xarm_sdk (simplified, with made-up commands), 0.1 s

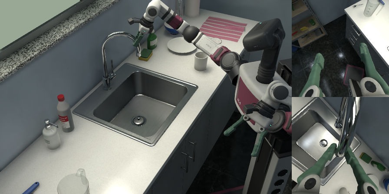R 466 -570 1203, 43 -16 -89, -25 -97 5, 22. L 299 296 1283, 61 23 -76, 45 -89 9, 100. Camera 780 993 2163, -17 -75 -64, -97 25 -3
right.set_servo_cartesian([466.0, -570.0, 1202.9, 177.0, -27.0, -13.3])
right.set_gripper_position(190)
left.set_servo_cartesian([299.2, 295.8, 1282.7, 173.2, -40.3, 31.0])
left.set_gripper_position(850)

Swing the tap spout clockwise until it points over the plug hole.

right.set_servo_cartesian([474.5, -538.8, 1203.7, 180.3, -27.9, -18.3])
right.set_gripper_position(170)
left.set_servo_cartesian([299.3, 296.5, 1282.5, 173.2, -40.3, 31.0])
